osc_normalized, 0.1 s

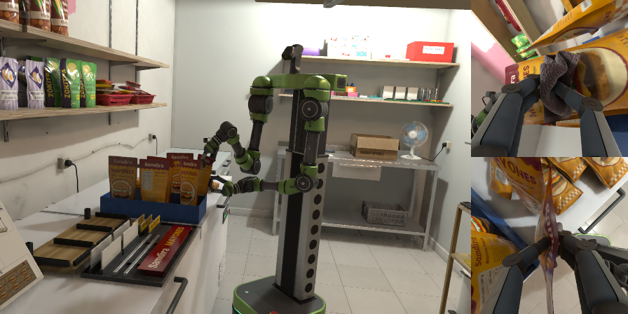R 470 -175 1080, 7 -42 -91, -99 -17 0, 0, tips 0 -6 147, 12 7 148, -12 7 148. L 443 -173 986, 80 -51 32, 51 30 -80, 0, tips 0 11 145, 12 -8 148, -12 -6 147. Base. Camera 1457 1576 1477, -55 -82 -17, -83 55 6

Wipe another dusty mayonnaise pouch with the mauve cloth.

[0.000, 0.000, 0.000, 0.000, 0.000, 0.000, 1.00, 0.000, 0.000, 0.000, 0.000, 0.000, 0.000, 0.000, 0.000, 0.000, 0.004, -0.030, -0.056, 0.002, -0.003, 0.018, 1.00, 0.000, 0.000, 0.000, 0.000, 0.000, 0.000, 0.000, 0.000, 0.000, 0.000, 0.000, 0.000]
